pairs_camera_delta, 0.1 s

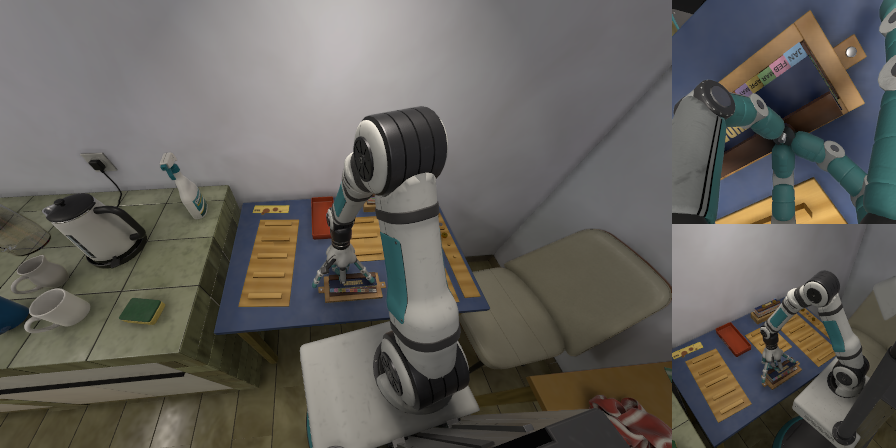R 20 188 856, 2 82 57, -8 -57 82, 12, tips 0 -14 132, 96 -31 142, 8 11 132, -8 11 132, -103 -34 138. Base. Camera 844, 0 -64 -77

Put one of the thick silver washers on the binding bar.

position x=+0 y=+1 z=+1 rotation rx=-0.1 ry=+0.0 rz=+0.0 grip=-12 thumb thumb_x=+0 thumb_y=+4 thumb_z=-3 index index_x=+0 index_y=+0 index_z=+0 middle middle_x=-1 middle_y=-2 middle_z=-1 ring ring_x=+2 ring_y=-1 ring_z=-1 little little_x=-1 little_y=+0 little_z=-1 | base forward=+0 left=+0 turn_left=+0.0
